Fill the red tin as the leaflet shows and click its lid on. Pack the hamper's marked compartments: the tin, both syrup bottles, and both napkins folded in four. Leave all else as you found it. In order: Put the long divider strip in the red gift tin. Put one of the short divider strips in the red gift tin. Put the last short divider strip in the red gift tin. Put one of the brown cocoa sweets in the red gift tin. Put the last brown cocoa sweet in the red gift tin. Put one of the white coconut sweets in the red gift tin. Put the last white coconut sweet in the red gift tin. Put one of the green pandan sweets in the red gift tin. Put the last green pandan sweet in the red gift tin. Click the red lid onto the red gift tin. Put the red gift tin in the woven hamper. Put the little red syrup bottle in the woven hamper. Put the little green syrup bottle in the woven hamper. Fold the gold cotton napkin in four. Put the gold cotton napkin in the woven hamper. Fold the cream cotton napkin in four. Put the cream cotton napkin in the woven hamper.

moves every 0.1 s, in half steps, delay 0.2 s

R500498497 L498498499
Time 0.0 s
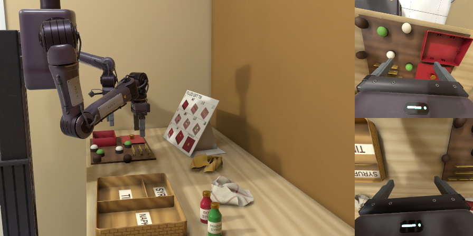C511 R461597667500600500472500596110e414571594 L416606757500600500473500596110e348510756

hold
Le498516496
Le495532491
L498498496e492536488
Le493536486
R497500497 L499498494500502500460e499532489
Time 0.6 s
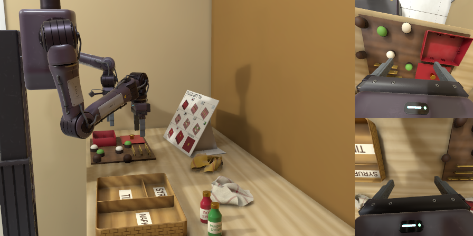C511 R461597667500600500472500596110e414571594 L416606757500600500473500596110e346516754

L506500492500510500460e510514500
L516504490500518500460
L528506484500526500460
L534508481500532500460e547464528
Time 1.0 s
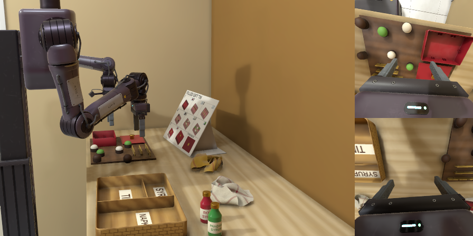C511 R460597666500600500472500596110e414571594 L417606757500600500476500597081e346520752

L532510483501534498473e543478520
L534510484501534498500e532516505
L535510480498536499500e531540497
L535508480500536500500e532542495
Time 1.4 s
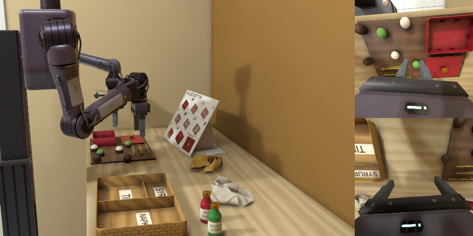C511 R461597667500600500472500596110e414571594 L425609754499600500502500600026e356516757

L535508480500536500500e534534497
L534510481500536500500e534528497
L535510480500536500500e534526497
L535508480501536498500e537524496
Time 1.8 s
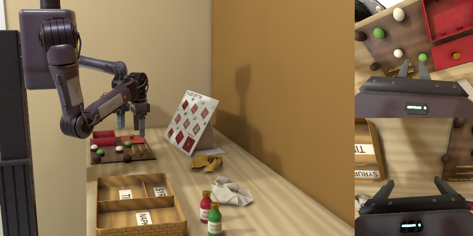C511 R461597667500600500472500596110e414571594 L433611750500600500529500596026e364524756

L537508481501536498500e537520496
L537510481500534500500e539516496
L535510482500534500500e539514496
L534508481500534500500e538510498
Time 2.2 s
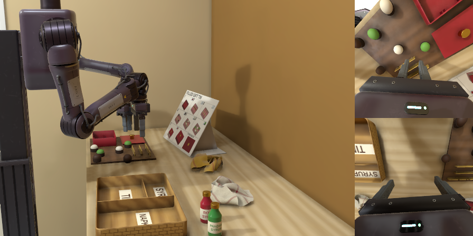C511 R461597667500600500472500596110e414571594 L441614746500600500554500584026e372528756

L534508481501534498500e538506498
L534508481501536498500e539506496
L535510480500536500500e541506495
L537510481500536500500e544502494
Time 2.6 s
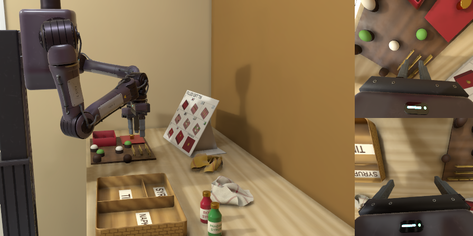C511 R461597667500600500472500596110e414571594 L448616743500600500572500570026e378529755

L535510482500536500500e541500495
L534508481500534500500e539500493
L534508481501534498500
L534508481501534498500
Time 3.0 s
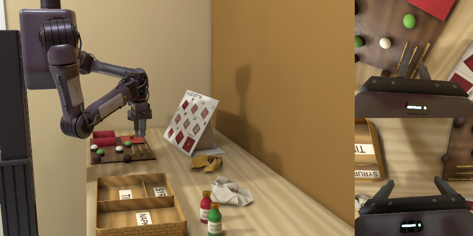C511 R461597667500600500472500596110e414571594 L457619739499600500590501544026e389530754

L526506485500526500500
L516504490500518500500
L508500494
hold
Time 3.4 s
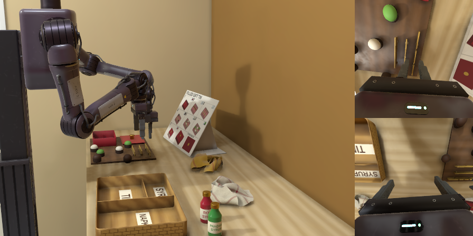C511 R461597666500600500472500596110e414571594 L463621736500600500597501523026e395531751

hold
hold
hold
hold
L497498497
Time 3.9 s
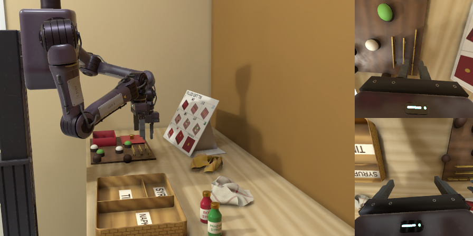C511 R461597666500600500472500596110e414571594 L464621735500600500598500521026e396532751

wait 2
L498498496
L497506497
L497518497
L497530500
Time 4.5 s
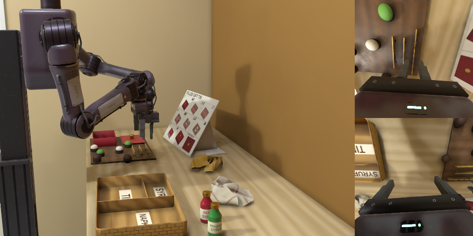C511 R461597667500600500472500596110e414571594 L464621735500600500598500521026e395532751

L497538500
L497542500
L497542497
L498534499
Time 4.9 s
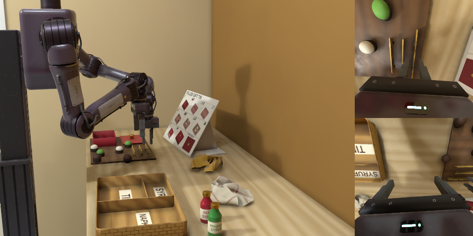C511 R461597667500600500472500596110e414571594 L463629736500600500598500521026e396534750

L498522499
L498510499
hold
hold
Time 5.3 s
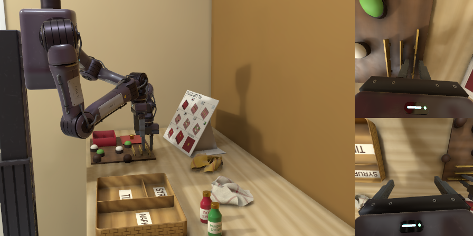C511 R461597667500600500472500596110e414571594 L463636736500600500598500521026e397537748

hold
L498498496500500500495
hold
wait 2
L498498499500500500495
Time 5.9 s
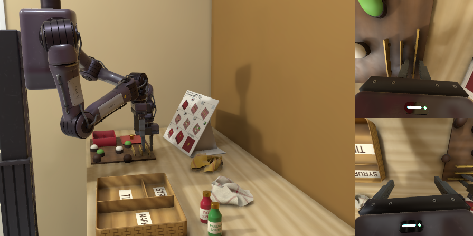C511 R461597666500600500472500596110e414571594 L463636736500600500598500521026e397537748

L498498499500500500495
L498496499500500500495
L500496497501500498495
L498498499501500498496
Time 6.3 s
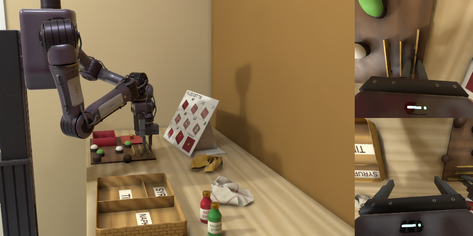C511 R461597667500600500472500596110e414571594 L463636736500600500598500521013e397537748

L497500497500500500497
L498498499500500500497
hold
L497498497500500500497
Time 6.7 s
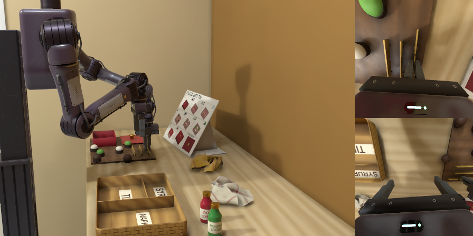C511 R461597667500600500472500596110e414571594 L463636736500600500598500521003e396537748

hold
hold
L497498497500500500504
hold
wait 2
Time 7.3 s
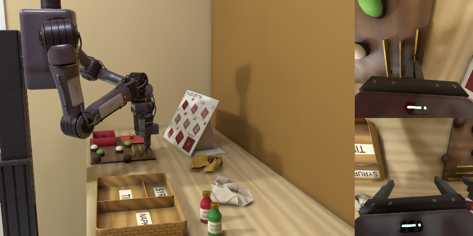C511 R461597667500600500472500596110e414571594 L463636736500600500598500521002e396537748

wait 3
L498486499
L498472499
L500458497
L500448497
L497444500
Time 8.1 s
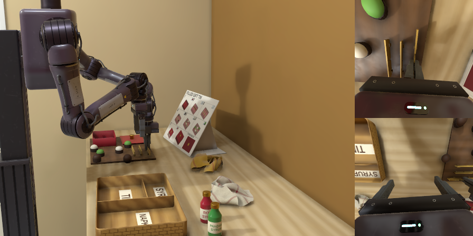C511 R461597667500600500472500596110e414571594 L463633736500600500598500521002e396536749

L493446502
L479450513e483470520
L461454528e471456528
L442472545e452452530
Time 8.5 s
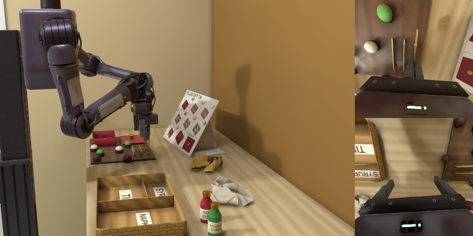C511 R461597666500600500472500596110e414571594 L463622736500600500598500521002e394532752

L426490555e438460524
L420498559
L422498560
L422498560
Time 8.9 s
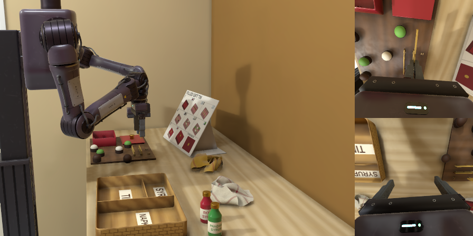C511 R461597667500600500472500596110e414571594 L451616746500600500598500521002e383522758

L423498558
L423498559
L420498559
L420498559
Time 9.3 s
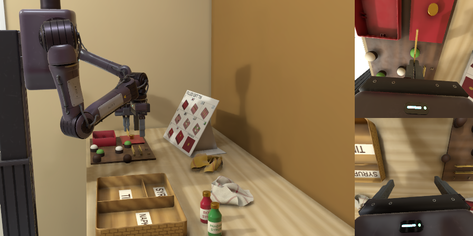C511 R461597667500600500472500596110e414571594 L434616759500600500598500521002e369512761

L422498560
L422498560
L424500557
L435508547500502500500
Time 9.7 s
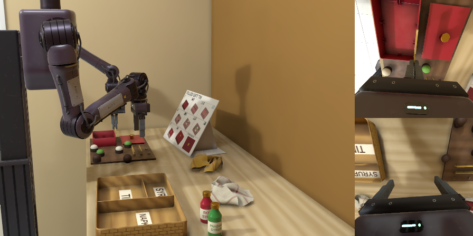C511 R461597667500600500472500596110e414571594 L415616775500600499598500521002e358498760

L451516537
L471520520
L491518505
L498512496
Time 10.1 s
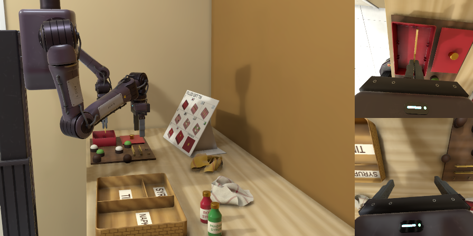C511 R461597666500600500472500596110e414571594 L403618784500600499598500520002e356495760

hold
hold
hold
L498500499
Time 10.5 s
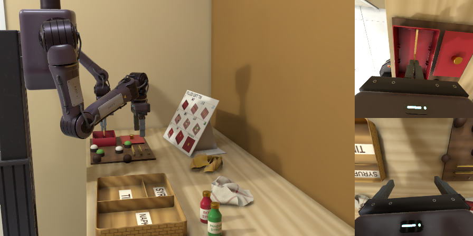C511 R461597667500600500472500596110e414571594 L402621785500600499598500520002e357497760

L498502499
L498506499
L498510499
L498516499
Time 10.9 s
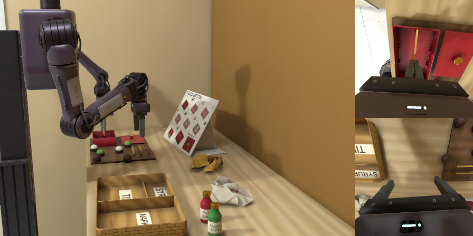C511 R461597667500600500472500596110e414571594 L402622785500600499598500520002e357497760

L498518499
L500520497
L500518497
L497514497
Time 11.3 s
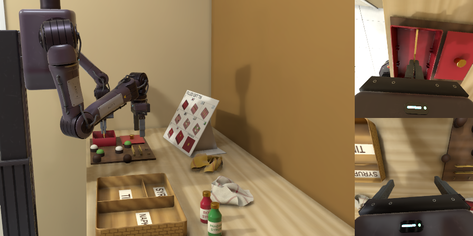C511 R461597667500600500472500596110e414571594 L402626785500600499598500520002e358500760

L497510497
hold
L500500497
hold
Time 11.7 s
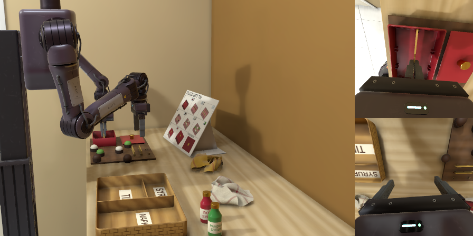C511 R461597667500600500472500596110e414571594 L402629785500600499598500520002e359503760

hold
L498500499
L498502499
L498506496500498500500
L498508496
L500510497
